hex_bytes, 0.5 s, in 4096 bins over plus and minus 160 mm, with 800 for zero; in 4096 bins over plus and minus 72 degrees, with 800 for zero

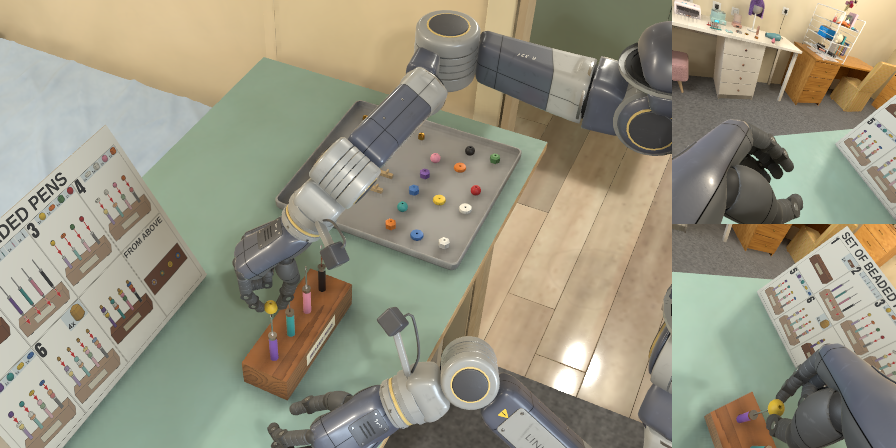R -92 942 811, 4 100 1, -99 4 -14, 6, tips 15 31 124, 16 60 126, 7 44 67, -10 41 60, -21 40 54. L -59 952 628, -68 57 46, 56 0 83, 25, tips 15 -27 124, 21 -66 125, 4 -67 125, -12 -67 122, -27 -69 109. Base. Camera 1111, 0 70 72, 100 0 0

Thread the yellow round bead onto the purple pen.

80681A9C98138077FFFFF800800800800800800800800800800800800800800800800800800800800800BD4800800800800800800800800800800800800800800800800800800
